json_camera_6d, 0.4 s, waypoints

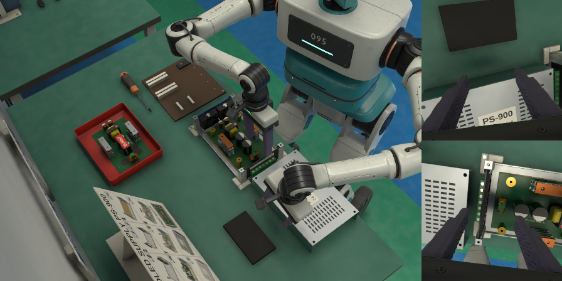R 140 6 1399, 12 62 77, -55 -60 57, 73. L 177 187 1291, -6 39 92, -56 -77 29, 73. Base. Camera 1267, -8 -58 -81
{"right": {"position": [0.140, 0.006, 1.399], "rotation": [-0.825, 0.495, -0.271, -0.552, -0.604, 0.575], "gripper": 0.073}, "left": {"position": [0.177, 0.187, 1.291], "rotation": [-0.823, 0.501, -0.269, -0.565, -0.774, 0.287], "gripper": 0.073}, "base": [0.000, 0.000, 0.000]}

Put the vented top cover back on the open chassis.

{"right": {"position": [0.271, 0.055, 1.359], "rotation": [-0.822, 0.499, -0.275, -0.539, -0.525, 0.658], "gripper": 0.073}, "left": {"position": [0.176, 0.187, 1.292], "rotation": [-0.823, 0.499, -0.272, -0.564, -0.776, 0.283], "gripper": 0.072}, "base": [0.000, 0.000, 0.000]}
